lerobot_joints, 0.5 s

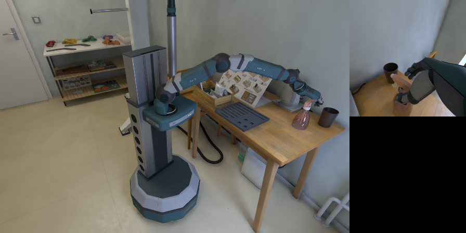R joints -42 52 54 24 50, 642 567 932, -5 57 -82, 100 8 0, 54, tips 15 13 124, 23 81 126, 6 81 125. Torso joints 499. Base. Camera 800 -632 1475, -60 57 -56, 70 72 -2
{"j1.pos": -41.8, "j2.pos": 52.3, "j3.pos": 54.4, "j4.pos": 24.1, "j5.pos": 49.5, "grip.pos": 56, "thumb_x.pos": 15.2, "thumb_y.pos": 12.7, "thumb_z.pos": 124.4, "index_x.pos": 23.3, "index_y.pos": 81.3, "index_z.pos": 125.5, "middle_x.pos": 6.5, "middle_y.pos": 81.1, "middle_z.pos": 125.2, "t1.pos": 498.9, "forward.pos": 0.0, "left.pos": 0.0, "turn_left.pos": 0.0}

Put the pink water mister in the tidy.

{"j1.pos": -41.8, "j2.pos": 54.0, "j3.pos": 56.8, "j4.pos": 20.1, "j5.pos": 49.6, "grip.pos": 56, "thumb_x.pos": 15.4, "thumb_y.pos": 12.7, "thumb_z.pos": 124.9, "index_x.pos": 23.4, "index_y.pos": 80.9, "index_z.pos": 125.5, "middle_x.pos": 6.5, "middle_y.pos": 81.2, "middle_z.pos": 125.5, "t1.pos": 498.9, "forward.pos": 0.2, "left.pos": 0.0, "turn_left.pos": 0.0}
